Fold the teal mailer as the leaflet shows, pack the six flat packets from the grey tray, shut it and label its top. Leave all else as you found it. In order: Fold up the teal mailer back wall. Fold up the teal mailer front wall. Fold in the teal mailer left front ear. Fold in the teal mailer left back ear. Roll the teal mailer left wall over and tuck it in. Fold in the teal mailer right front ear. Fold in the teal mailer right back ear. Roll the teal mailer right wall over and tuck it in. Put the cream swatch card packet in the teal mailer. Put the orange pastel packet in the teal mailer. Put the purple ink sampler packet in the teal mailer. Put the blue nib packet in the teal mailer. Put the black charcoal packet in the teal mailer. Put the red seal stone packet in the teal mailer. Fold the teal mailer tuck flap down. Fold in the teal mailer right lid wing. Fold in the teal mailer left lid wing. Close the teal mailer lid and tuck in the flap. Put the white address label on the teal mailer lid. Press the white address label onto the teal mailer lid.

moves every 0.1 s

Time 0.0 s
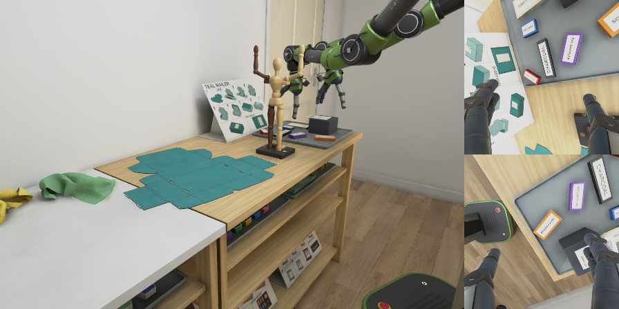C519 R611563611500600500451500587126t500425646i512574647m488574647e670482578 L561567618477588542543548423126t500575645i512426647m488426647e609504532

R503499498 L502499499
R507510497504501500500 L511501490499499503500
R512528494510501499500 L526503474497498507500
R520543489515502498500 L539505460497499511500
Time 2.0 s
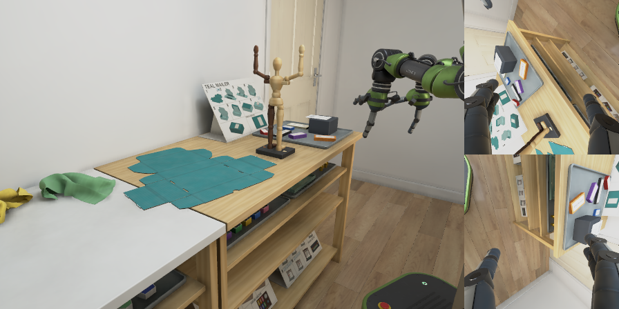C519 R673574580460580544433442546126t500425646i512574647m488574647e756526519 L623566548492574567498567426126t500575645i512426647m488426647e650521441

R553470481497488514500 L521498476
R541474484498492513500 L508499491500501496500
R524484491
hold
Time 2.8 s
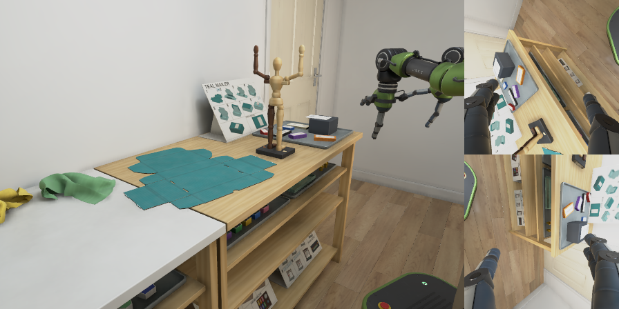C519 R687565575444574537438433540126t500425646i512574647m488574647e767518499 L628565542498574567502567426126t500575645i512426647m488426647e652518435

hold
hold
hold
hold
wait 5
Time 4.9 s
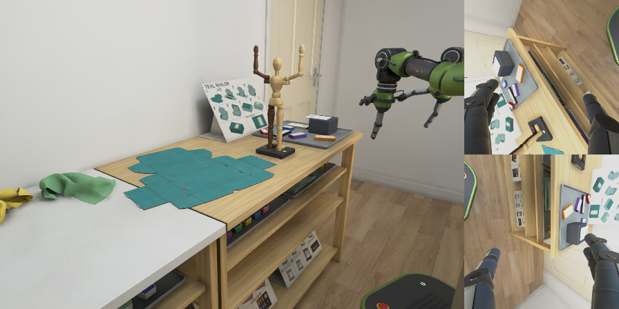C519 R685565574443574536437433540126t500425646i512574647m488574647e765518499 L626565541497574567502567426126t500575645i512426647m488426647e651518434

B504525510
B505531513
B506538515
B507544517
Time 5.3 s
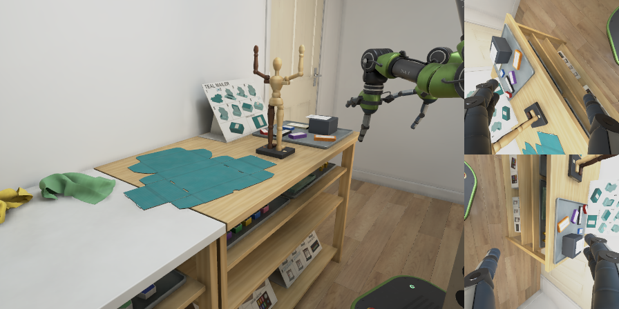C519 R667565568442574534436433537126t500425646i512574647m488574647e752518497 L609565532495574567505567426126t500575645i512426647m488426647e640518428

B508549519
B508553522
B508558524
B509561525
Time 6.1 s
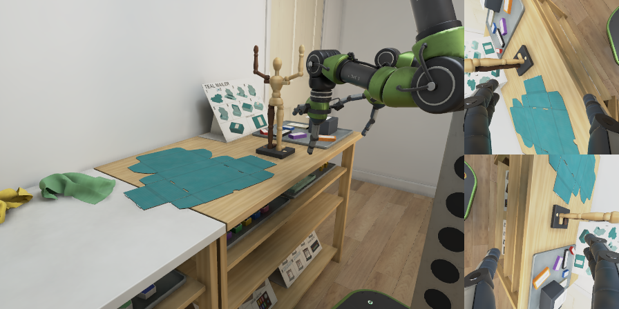C519 R606565541438574525431433527126t500425646i512574647m488574647e702518483 L554565497485574565516567428126t500575645i512426647m488426647e601518399

B510568528
B510568527
B510566527
B510564526
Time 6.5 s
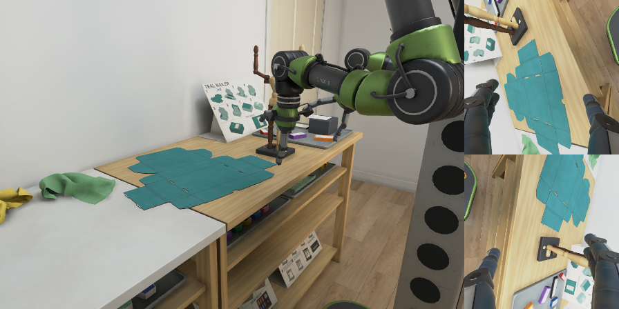C519 R574565522436574520429433521126t500425646i512574647m488574647e675518472 L526565474480574564522567429126t500575645i512426647m488426647e581518380

B510561525
B509558523
B508553521
B507548519
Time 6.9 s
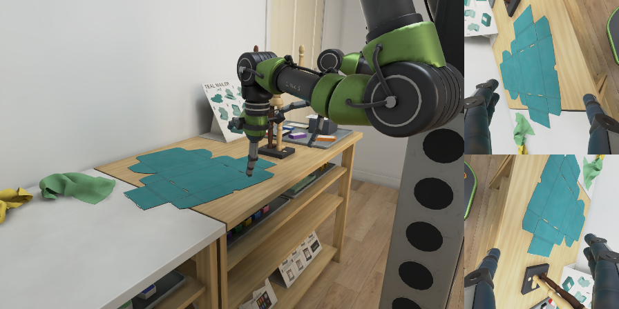C519 R551565507435574516428433517126t500425646i512574647m488574647e652518462 L506565456476574563526567431126t500575645i512426647m488426647e565518363

B507543517
B506537515
B505531513
B504524510
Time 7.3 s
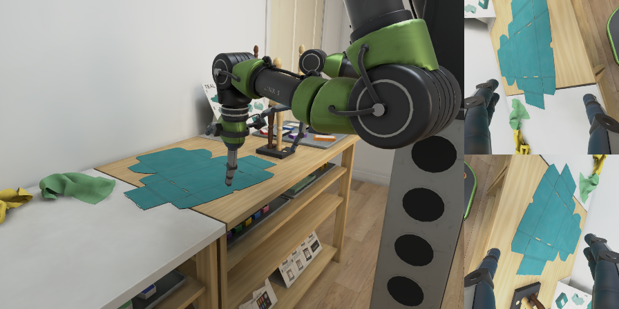C519 R534565493434574513427433513126t500425646i512574647m488574647e637518454 L491565440473574561530567432126t500575645i512426647m488426647e555518351

B503517507
B502510504
hold
hold
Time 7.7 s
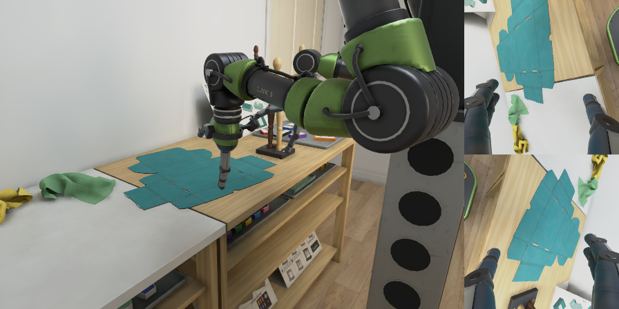C519 R530565490434574512427433512126t500425646i512574647m488574647e633518451 L488565436472574561530567432126t500575645i512426647m488426647e552518347

hold
R501503500e500503501 L501503500e501503500
R499509499e500509500 L500509499e500509500
R499514499e500515500 L499515499e500515500
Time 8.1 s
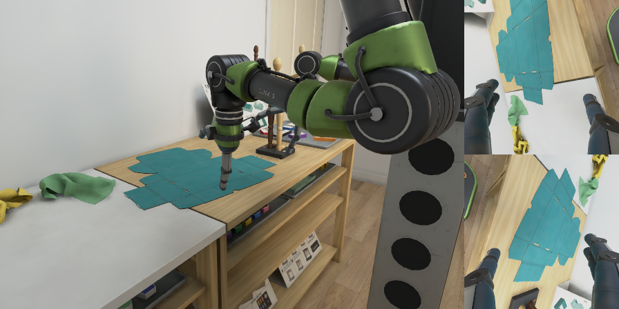C519 R531567490434574512427433513126t500425646i512574647m488574647e633519451 L489567437472574561530567432126t500575645i512426647m488426647e553519348

R499515500e500516500 L499515499e500516500
L500510500
hold
R501501500
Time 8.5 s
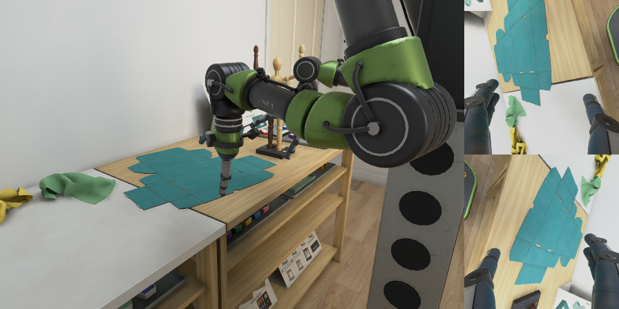C519 R531570490434574512427433512126t500425646i512574647m488574647e633523451 L489570437472574561530567432126t500575645i512426647m488426647e553523348

hold
L500500500
hold
hold
R495503509500501500500t500508500i500492500m500492500 L491502509500499499500t500498501i500502501m500502501
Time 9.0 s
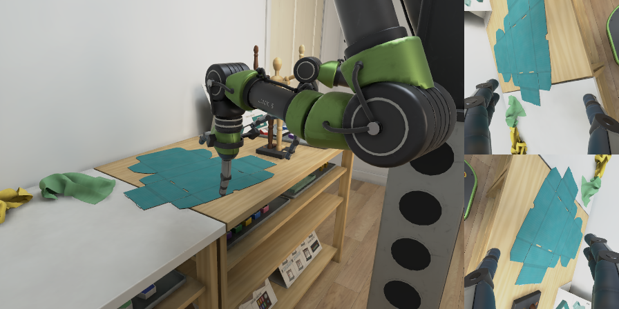C519 R531570490434574512427433513126t500425646i512573647m488573647e633523451 L489570437472574561530567432126t500575645i512426647m488426647e553523348

R491506518501502500500t500512500i500488500m500488500 L482504517499498497500t500493503i500505502m500505502
R487509526501503500500t500511500i500489500m500489500 L474506524499498496500t500498501i500502501m500502501
R486510528501503500500t500510499i500490499m500490499 L472507526499498496500t500494502i500505502m500505502
R485510529501504500500t500511500i500489500m500489500 L472507527499499497500t500490502i500508502m500508502
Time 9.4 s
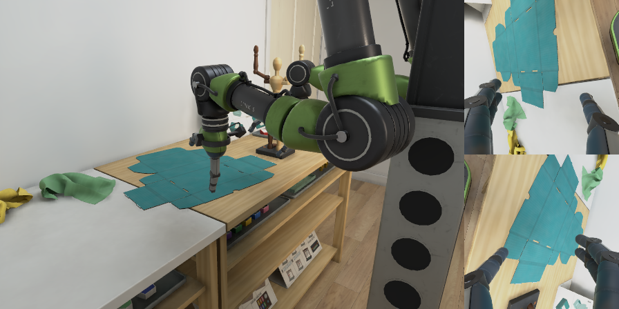C519 R527573498434574514427433514101t500440646i512558647m488558647e626526451 L481573444474576560535565432122t500569648i512430648m488430648e547528357

R487509528501504499500t500511500i500489500m500489500 L472506526498500497500t500488503i500509502m500509502
R488509528500504499500t500512500i500488500m500488500 L472505525498501498500
R488509528500504499500t500511498i500489497m500489497 L473505525498502498500t500510496i500493497m500493497
R488510528500504499500t500511493i500489492m500489492 L473505525498503498500i500491497m500491497
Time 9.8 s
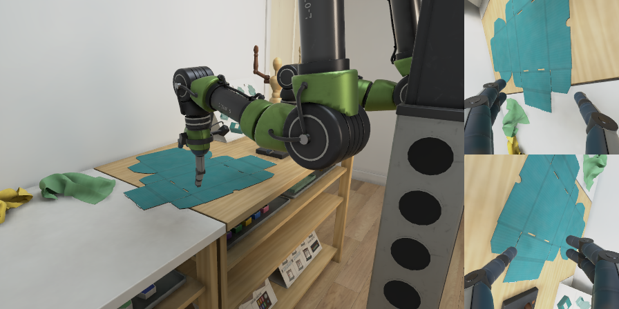C519 R523576507436575517427433517076t500453645i512546646m488546646e617529453 L472574452476578559536563431109t500562649i512436649m488436649e537532369

R488510528500504499500t500512487i500487486m500487486 L472505525498503498500
R488510527500505499500t500512486i500488487m500488487 L472505525498504499500
R488510527499505499500t500506495i500499499m500499499 L472505525498504499500
R488510527499505498500t500507498i500497499m500497499 L472505525498505499500
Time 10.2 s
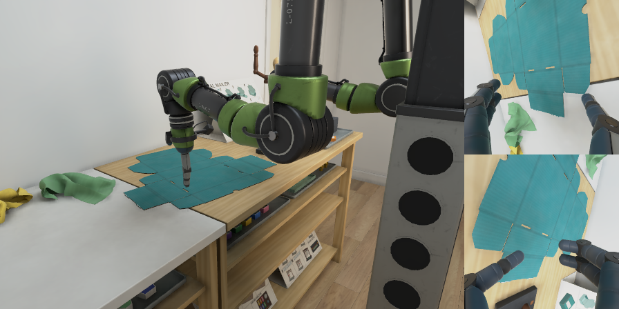C519 R518580518438576520428434522050t500467633i512533635m488533635e609532457 L461577462481580558533560428126t500573645i512429647m488429647e527534380

R488510528499505498500t500501498i500501499m500501499 L472504525498505499500
R488510528499505498500t500505497i500495497m500495497 L472504524498505500500
R488509527499505499500t500510495i500492497m500492497 L473504524498504500500
R488509527499505499500t500499499i500499498m500499498 L473505524499504500500
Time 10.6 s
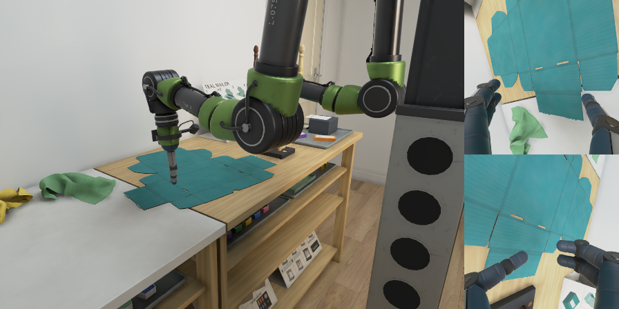C519 R513584527440577522428436527036t500475629i512527632m488527632e600533463 L452579470485581557530558424126t500573645i512429647m488429647e517533390

R488509527500504499500t500502498i500498497m500498497 L473505525499504500500
R487510527500504499500t500495501i500502499m500502499 L472505524499504501500
R487510526499504499500 L473505524499504501500
R487510526499505499500 L473505524499503501500
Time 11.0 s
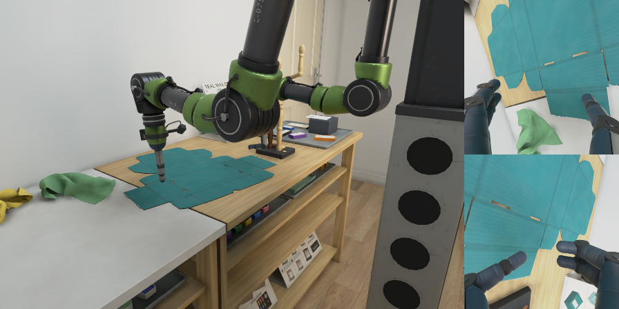C519 R509587536442578524428437530040t500471629i512528630m488528630e593534469 L443581478487582556526558423126t500573645i512429647m488429647e507530400

R487509527499505499500 L473505525
R487509527500504499500 L473505525500501501500
R487509527500504499500 L473505524500501502500
R487510526500504499500 L473506524
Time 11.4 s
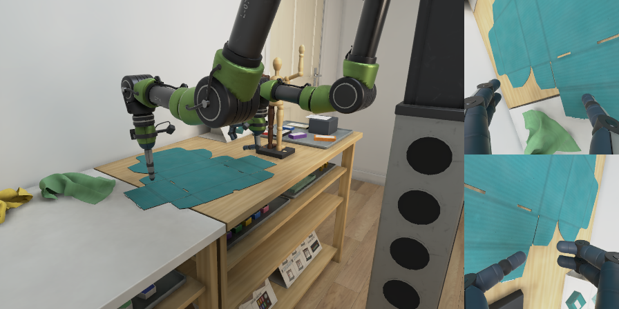C519 R504591546445579527429439535042t500470630i512529630m488529630e585533476 L433583488488582556524557422126t500573645i512429647m488429647e498526408

R487510526500504499500 L473506524501499503500
R487510526500503500500 L474506524502497503500
R487509527500503500500 L474506523502495503500
R487509527501503500500 L474506523503494503500
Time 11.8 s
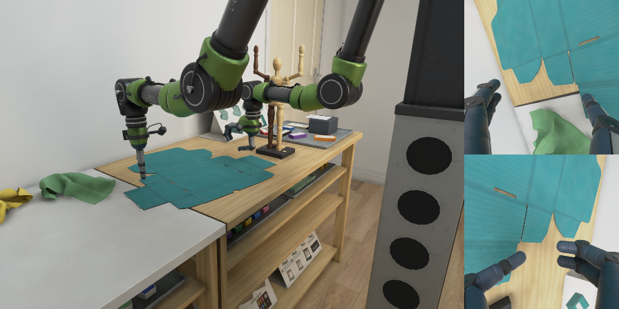C519 R500594554446579529430439538042t500470630i512529630m488529630e578531484 L424585495484581557524559423126t500573645i512429647m488429647e490520416

R488511525501503500500 L475508522503493503500
R491517518 L482515516
R495523509 L491521509
R498522502 L499521503
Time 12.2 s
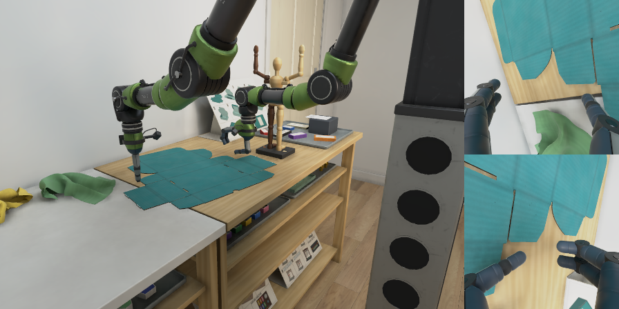C519 R496601562447579530431439539042t500470630i512529630m488529630e573529490 L417591502479579558527562426126t500573645i512429647m488429647e484513423

R499517497 L503517500
R500509492 L507509498
R501504488 L511504495
R504501483500498500500 L517502487500498500500
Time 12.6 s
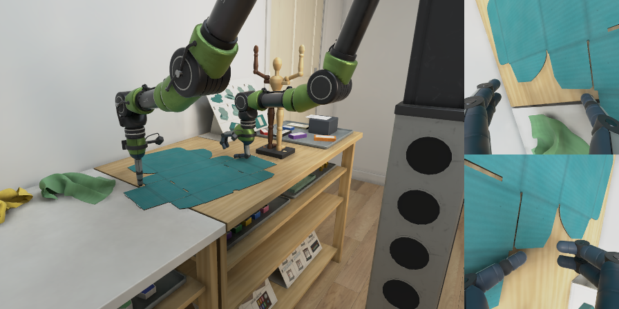C519 R496604560447579531431439539041t500471629i512529630m488529630e573529490 L419594502478579558527562426126t500572646i512429647m488429647e484513424

R507501480500497500500 L521502477500496500500t500502500
R509501478500496500500 L522502469500495500500
R510501477500495500500t500497501 L523501465501495500500t500504499
R510501477500495501500 L522501464501495500500t500505498
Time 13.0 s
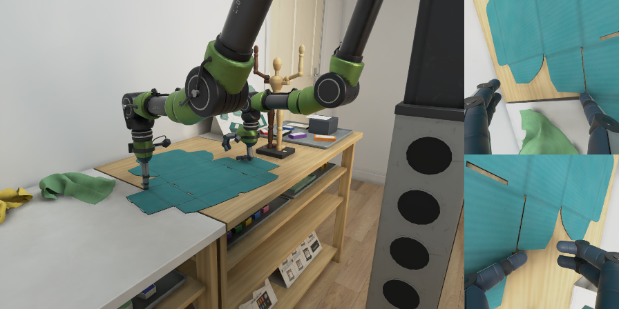C519 R498605554446579528430439536040t500472629i512529630m488529630e577531485 L425594494476579556530561427124t500570647i512429647m488429647e493522415

R510501477500495501500t500496501 L522502463501495499500t500506498
R510501476500495500500 L521502463500495499500t500506498
R509501476500494500500t500496501 L521502463500495500500
R509501475500494500500t500496501 L521502462500495500500t500507497
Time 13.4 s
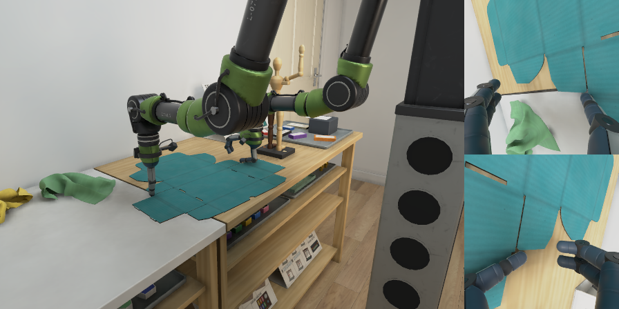C519 R501604545444579525427439531041t500471629i512529630m488529630e581532480 L433594480472579555535562429126t500571647i512429647m488429647e502528404

R508501474500494501500 L522502460500494500500
R508501469500494501500t500496502 L523502455500494500500
R507501466500494500500t500495502 L523503451501493500500t500506497
R505502466500495500500 L519503454501494500500t500506497
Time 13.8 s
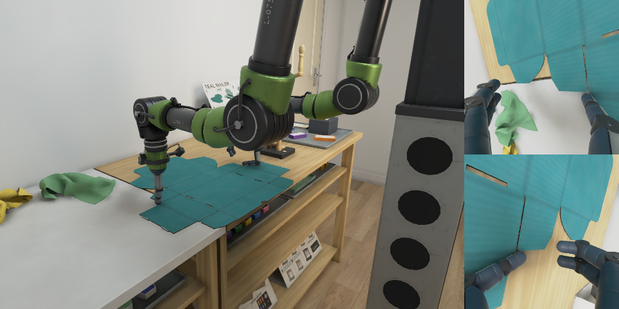C519 R503604537442579521426439526041t500471629i512529630m488529630e587533474 L439594468469579553540561432126t500572646i512429647m488429647e513532393

R502502471500496500500 L514502461
R500502479499497501500 L508502472500497500500t500507497
R499502486 L504503482
L501503490
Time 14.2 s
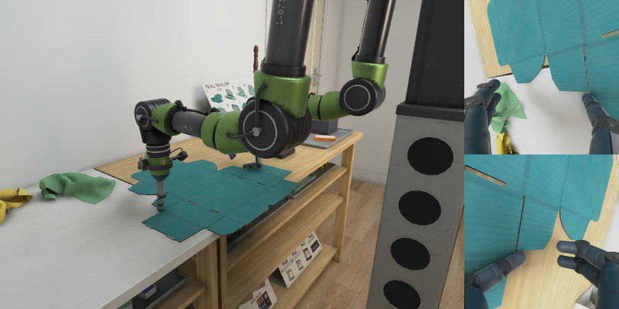C519 R504604529442579519425439524042t500470629i512529630m488529630e590534471 L442594458467579552543561434126t500573645i512429647m488429647e519533386

hold
hold
hold
R498496499 L499497498
R496489499t500496502 L497493500501501500500
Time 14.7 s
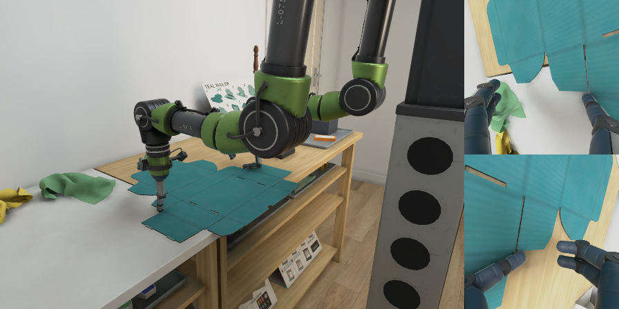C519 R504604529442579518424439524042t500469629i512529630m488529630e590534471 L442594457467579551543561434126t500574645i512429647m488429647e520533386

R498481490t500496502 L496489502503503501500
R502478476501501501500t500501500 L495487503505505501500t500498501
R509484459501501502500t500503499 L495488503507507502500t500495502
R513490446501502502500 L495490502508510501500
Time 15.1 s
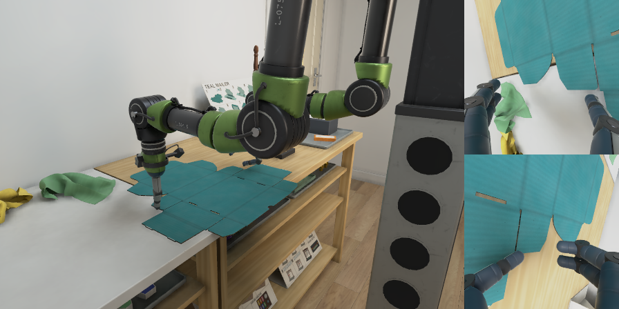C519 R503598522441579519425438524044t500468631i512529630m488529630e595534468 L440591458469576556539564434126t500576644i512429647m488429647e519533386

R515496439501502503500t500502499 L495493502509511502500
R516498437501502503500 L495495502510512502500
R516500437500502503500 L495497503511512502500
R515500437500502502500 L494498503511512501500
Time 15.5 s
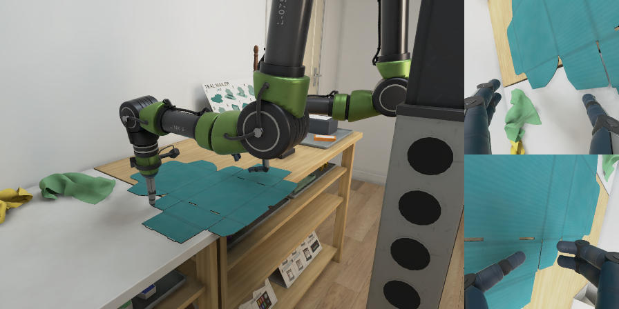C519 R508597504440577522427436525042t500469630i512529630m488529630e609532463 L438589459475570567531571437126t500574645i512429647m488429647e519533386

R515500437500502502500 L494498503511512501500
R515499437500502503500 L494498503511512502500
R516500437500502503500 L495498503511513502500
R516500437 L495498503510513502500
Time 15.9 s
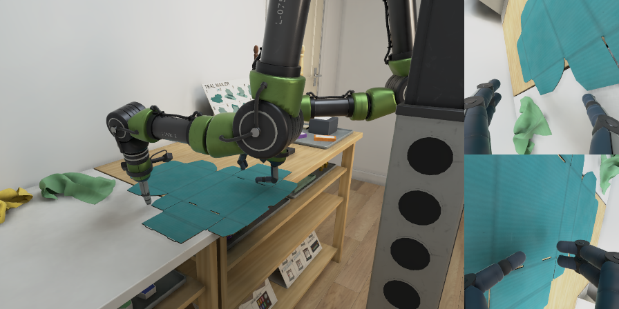C519 R513597480439575525430434527042t500469630i512529630m488529630e620530468 L436588461486559580519580444126t500574645i512429647m488429647e517533386

R516500437500501502500 L495499503510512501500
R515502440500501502500 L494499503510512501500
R511511454500501502500 L494498503511512501500
R507520472 L494498503511512502500
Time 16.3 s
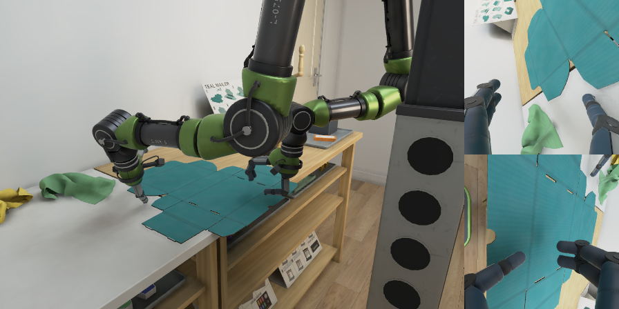C519 R518597463438573527432432527042t500469630i512529630m488529630e621529479 L435588462496550586512586451126t500574645i512429647m488429647e512533388

R503521487 L494498503511512502500
R501516495499500500500 L495499503510512502500
R501510498 L495498503510512502500
R501507499 L495498503510512502500
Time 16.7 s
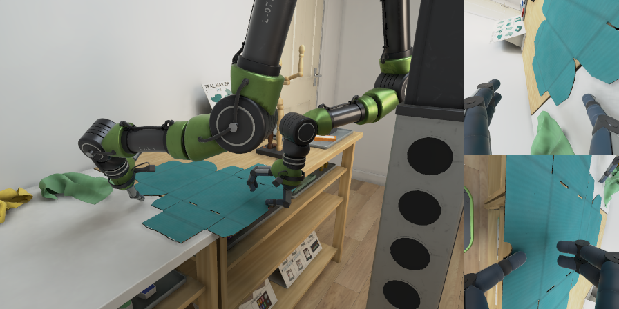C519 R519604458437573527432432528041t500471629i512529630m488529630e619529480 L433587464510537592502593462126t500574645i512429647m488429647e506531389

R501507499 L494498503510512501500
R500506500 L494498503510512501500
R500506500 L494499504510513501500
R500505500t500495502 L496499505510512502500
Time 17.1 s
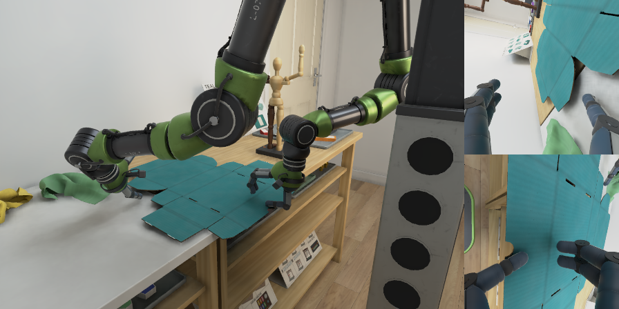C519 R519605458438574526432432528039t500473628i512529630m488529630e619529480 L431586465523526594497596474126t500574645i512429647m488429647e497529391

L502499510509510501500
Rt500494503 L511500515507507499500
Rt500493503 L518501519506506498500
L521501521506505498500
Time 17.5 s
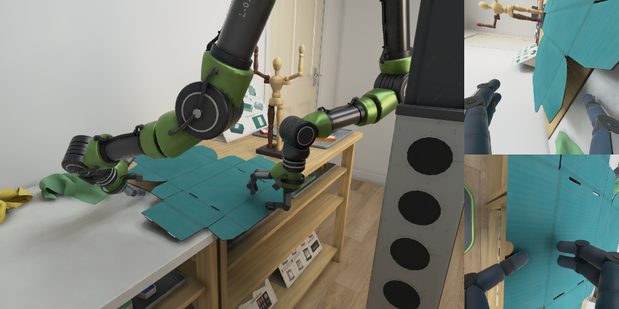C519 R519606458438574526432432528039t500473628i512529630m488529630e619529480 L433586469533517593495599484126t500574645i512429647m488429647e491526394

R500500500t500492503 L521501522506505498500
R500498500 L519501521505504498500
R500496500t500491503 L514501515503503499500
R501495499t500492503
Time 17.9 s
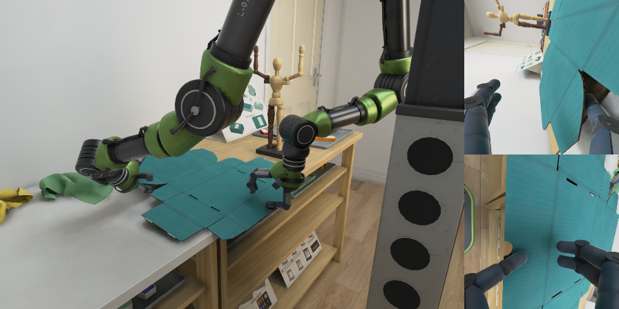C519 R519605458437573526432432528041t500471629i512529630m488529630e619529480 L439587476538511592496599490126t500574645i512429647m488429647e491526396

Rt500492503
hold
R501500500t500495502
Rt500496501
Rt500497501
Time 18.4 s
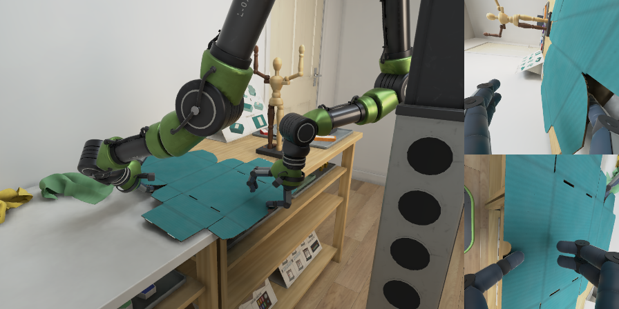C519 R519604457437573526432432528045t500467631i512529630m488529630e619529480 L440587477538511592496599490126t500574645i512429647m488429647e491526397

hold
Rt500498500
Rt500499500
L501498499
Rt500499500
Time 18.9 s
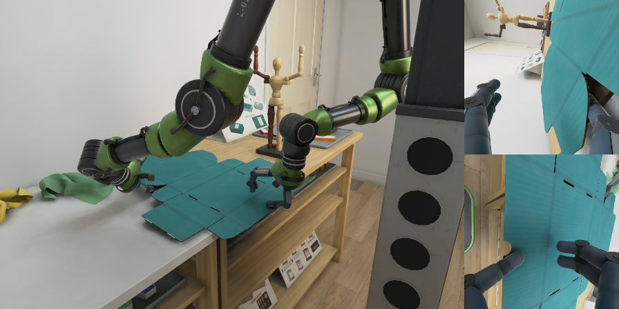C519 R519604457437573526432432528044t500468630i512529630m488529630e619529480 L440587477538511592496599490126t500574645i512429647m488429647e491526396

Rt500499500
Rt500501500
Lt500499501
hold
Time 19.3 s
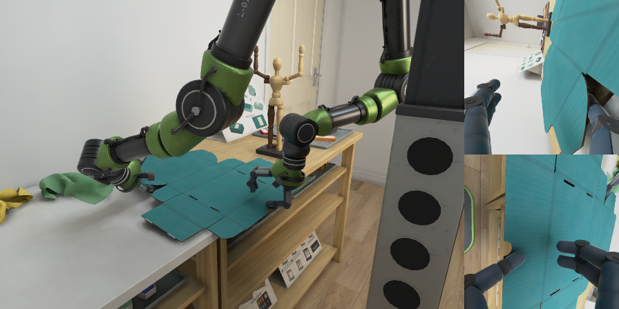C519 R519604457437573526432432528043t500469630i512529630m488529630e619529480 L440587477538511592496599490126t500574645i512429647m488429647e491526396

hold
hold
R500496500
R500491501
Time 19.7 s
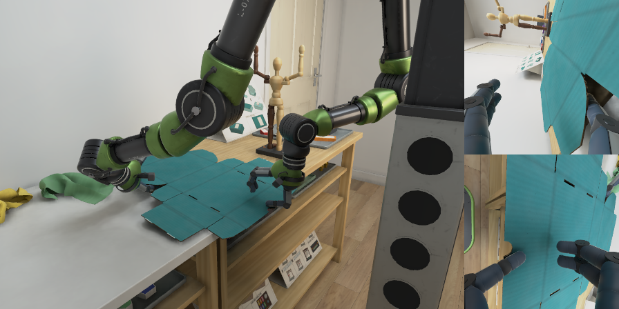C519 R519604457437573526432432528043t500469630i512529630m488529630e619529480 L440587477538511592496599490126t500573646i512429647m488429647e491526396

R495484508500498500500
R489480517500496500500t500501499
R479483530500493501500
R472490540500491500500
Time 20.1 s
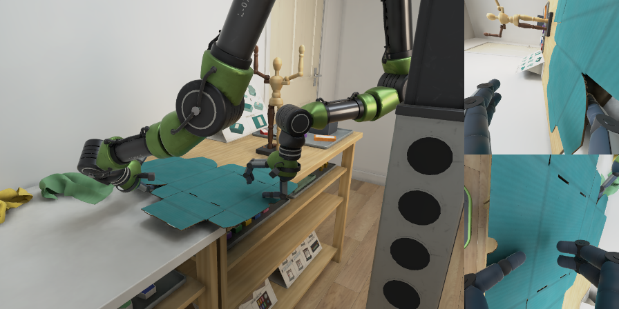C519 R515598462436574523431432526042t500470629i512529630m488529630e620529477 L440587477538511592496599490126t500573646i512429647m488429647e491526396

R467495546501490500500 Lt500499500
R467499546501490500500
R475510536501492501500
R485520523
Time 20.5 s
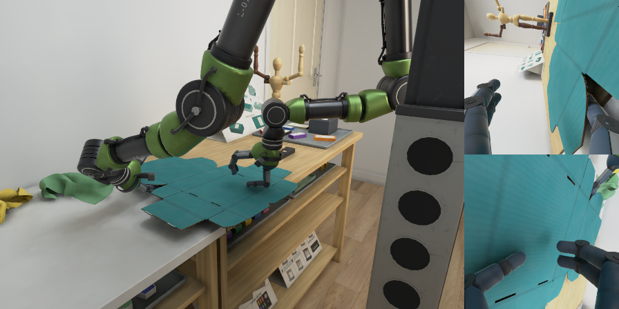C519 R504598477434573516429432518042t500470629i512529630m488529630e614531468 L440587477538511592496599490126t500572646i512429647m488429647e491526396

R494524510
R499520503 L502497499501501500500
R501513501t500498501 L503487496503505499500t500500499
R500508501500500500500t500495503 L504475492505510498500
